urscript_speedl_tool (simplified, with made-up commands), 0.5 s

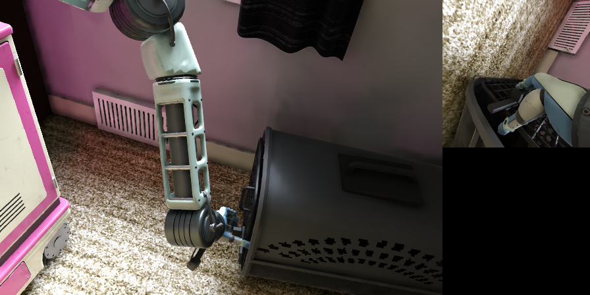R 116 759 507, 84 54 5, -34 45 83, 75, tips 12 -2 105, 17 86 105, 3 86 105, -10 86 102, -23 85 87. Camera 920, 7 68 73, 100 -10 0

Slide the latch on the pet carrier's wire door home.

speedl(in_tool([0.031, 0.058, -0.113, 0.00, 0.00, 0.00]), a=5)
rq_move(0)
set_thumb([-0.001, 0.004, 0.001])
set_index([0.002, -0.001, 0.000])
set_middle([0.000, 0.000, 0.000])
set_ring([0.000, 0.000, 0.000])
set_little([0.000, 0.000, 0.000])
